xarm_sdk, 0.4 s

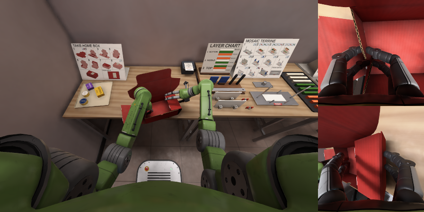R 575 -108 84, 21 63 -75, 22 -78 -59, 92, tips 17 -71 147, 18 37 148, -18 43 148, -18 -75 144. L 492 98 36, 18 5 -98, 23 -97 0, 0, tips 19 -6 137, 18 -20 145, -18 -8 140, -18 6 140. Base. Head 0 57. Camera 101 -1 726, 54 0 -84, 0 -100 0
right.set_servo_cartesian([574.7, -108.3, 83.5, -142.0, -17.7, 2.6])
right.set_gripper_position(619)
right.move_thumb(17.3, -70.7, 147.5)
right.move_index(18.4, 37.1, 148.2)
right.move_middle(-18.4, 42.8, 147.8)
right.move_ring(-18.4, -75.4, 143.7)
left.set_servo_cartesian([492.2, 98.0, 35.7, -179.7, -10.4, 13.5])
left.set_gripper_position(0)
left.move_thumb(18.8, -5.7, 137.5)
left.move_index(18.4, -19.9, 144.9)
left.move_middle(-18.4, -7.5, 140.4)
left.move_ring(-18.4, 6.4, 139.7)
base.move(0.0, 0.0, 0.0)
head.move(0.1, 57.4)

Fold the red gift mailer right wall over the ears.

right.set_servo_cartesian([575.2, -107.7, 83.2, -141.9, -17.6, 2.6])
right.set_gripper_position(565)
right.move_thumb(18.3, -63.9, 148.4)
right.move_index(18.4, 33.8, 147.9)
right.move_middle(-18.4, 39.7, 147.8)
right.move_ring(-18.4, -62.4, 147.8)
left.set_servo_cartesian([491.7, 97.9, 29.1, -179.9, -10.2, 13.5])
left.move_thumb(18.5, -11.6, 134.0)
left.move_index(18.4, -6.4, 141.0)
left.move_middle(-18.4, 5.8, 134.0)
left.move_ring(-18.4, -3.9, 135.4)
